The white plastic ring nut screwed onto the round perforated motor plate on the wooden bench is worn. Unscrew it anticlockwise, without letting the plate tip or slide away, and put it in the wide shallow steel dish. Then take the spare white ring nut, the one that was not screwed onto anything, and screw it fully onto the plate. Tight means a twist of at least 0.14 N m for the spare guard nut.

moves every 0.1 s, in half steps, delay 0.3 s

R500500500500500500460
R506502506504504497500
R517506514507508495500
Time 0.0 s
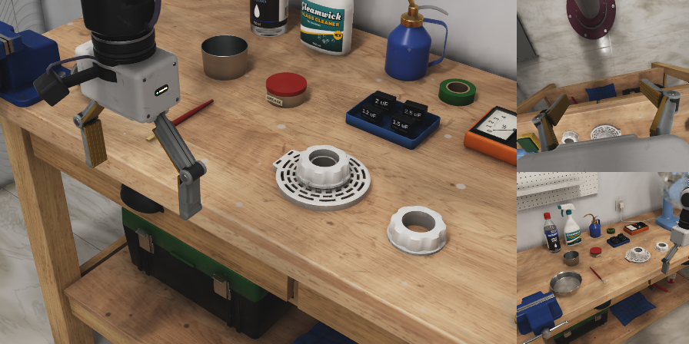C537 R466630425500600500423500563144

R534510530513518489500
R554518547519528481500
R570522563522538476500
R584528573521544473500
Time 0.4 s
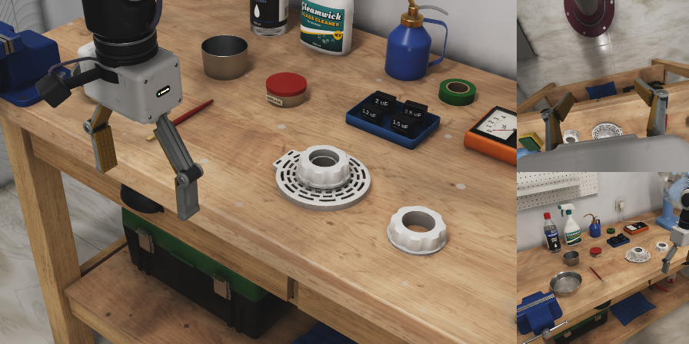C537 R468630426502600502425500566114

R587528579520546472500
R585528578517544473500
R582526576514542474500
R587528579511544476500
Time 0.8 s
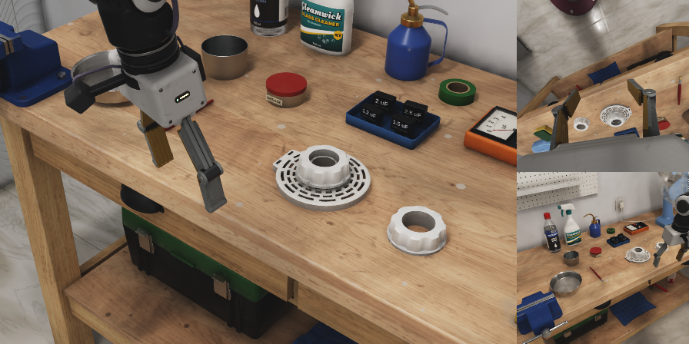C537 R480634437517598512442500581104

R596532588508548481500
R599532590505548487500
R596530584502544492500
R586526576500540496500
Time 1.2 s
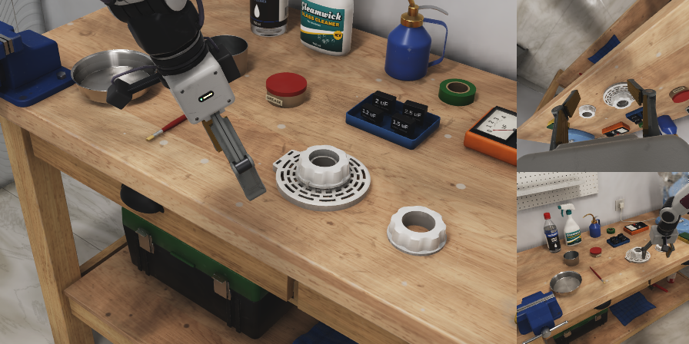C537 R495639451535593512466500594104

R578524570501538498500
R570522563501534498500
R560518553501530498500
R548514542501522498500
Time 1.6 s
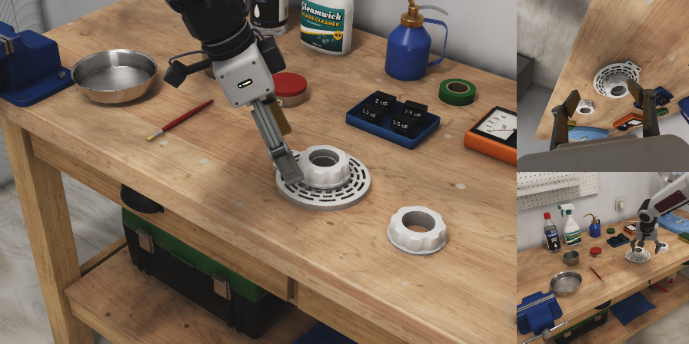C537 R513645467540592501495501600104

R531510526501514498500
R516506513
hold
hold
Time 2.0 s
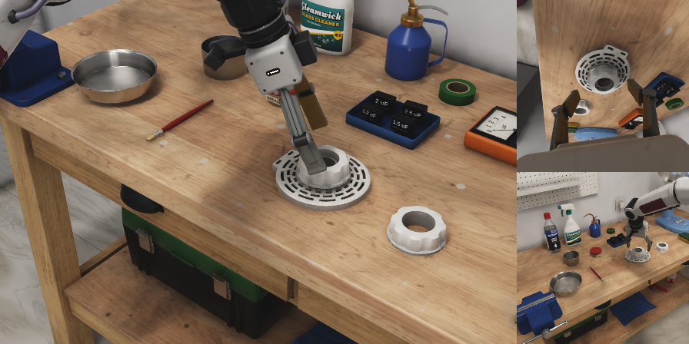C537 R522648475540592495510501599104

hold
R501504498
R502512496502502501488
R503520495502506501500
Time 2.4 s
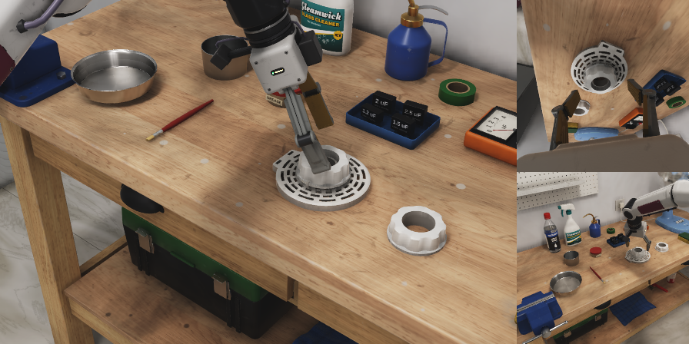C537 R523648476540591495512500599104

R500526496
R499524497500506500500
R498520499500506500500
R500514500
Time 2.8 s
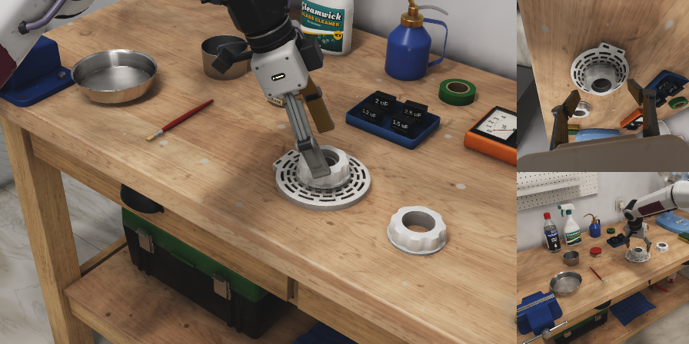C537 R523650475540592495514500599104

R500508500
hold
hold
R500500500500500500460
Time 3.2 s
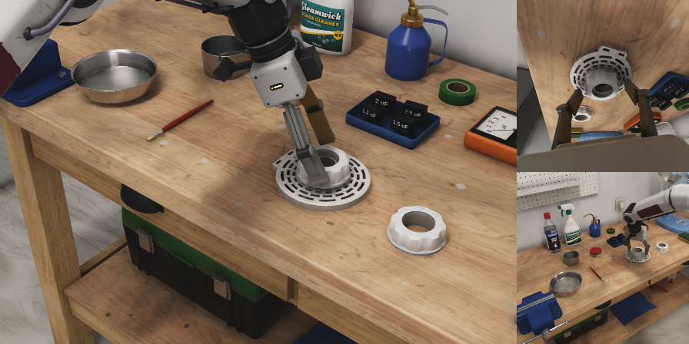C537 R523654475540592494517499599092

R500500500500500500460
R500500500500500500460
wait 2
R500500500500500500460
R500500500500500500490
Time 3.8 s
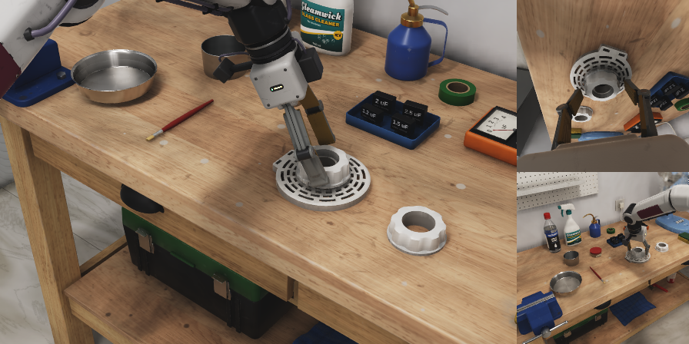C537 R523654475540592494517499599085

R500500500500500500490
R500500500500500500490
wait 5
R499516497
R496530495500498500500
R496534495499490502500
R497534494499474502500
R497534494500450504500
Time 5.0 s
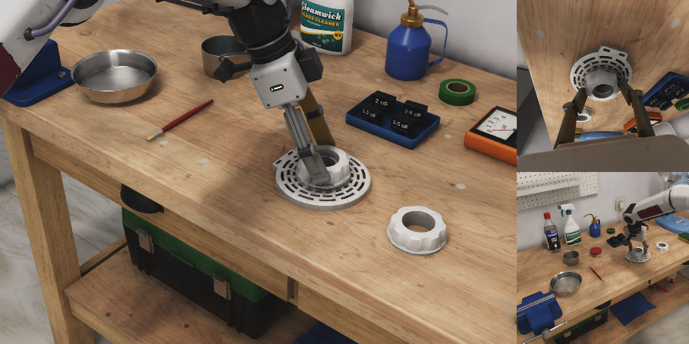C537 R523654475540591494517499599074

R498534492500428504500
R498534492498420504500
R498534492498422504500
R497532494498432504500
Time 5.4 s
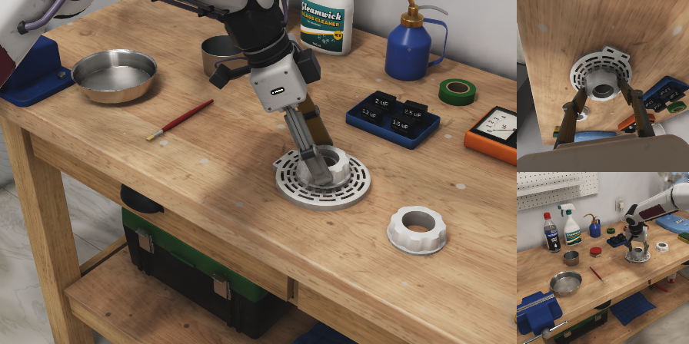C537 R523654475542591499504499600074

R498530495495440504500
R498528495496446503500
R498528495496448503500
R498526495496450503500
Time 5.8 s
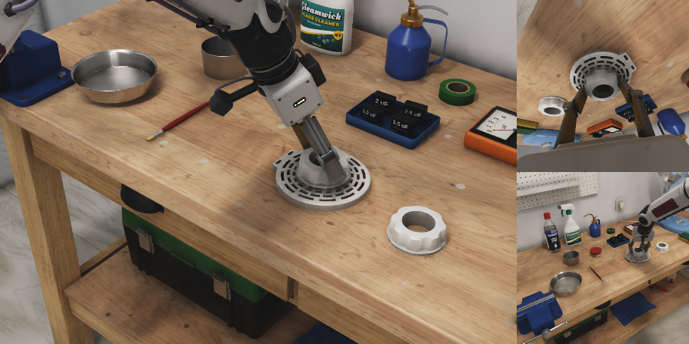C537 R523654474538591519458499591074

R498526495496450503500
R500524496495450502500
R500524496495450502500
R500522496495448502500
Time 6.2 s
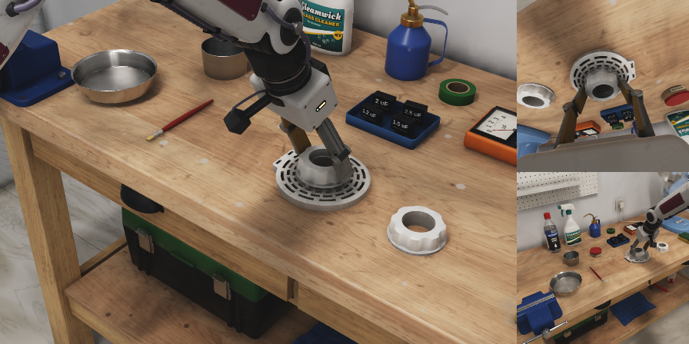C537 R523654474529591531428499570074

R500522496496446500500
R500522496496440500500
R500522496496434500500
R500522496496426500500
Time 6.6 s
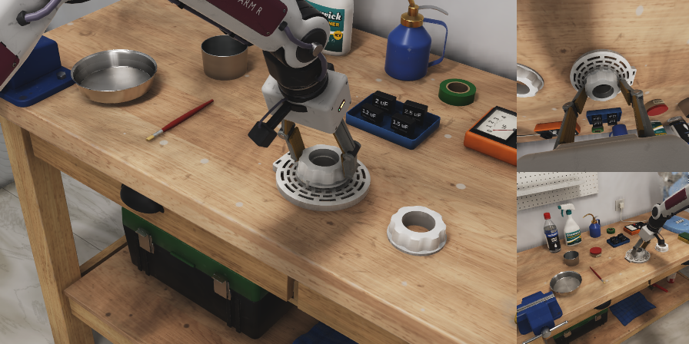C537 R524654474519591537412499548074

R501522498496416498500
R501518498496420498500
R503508499498444499500
R502502501498472499511
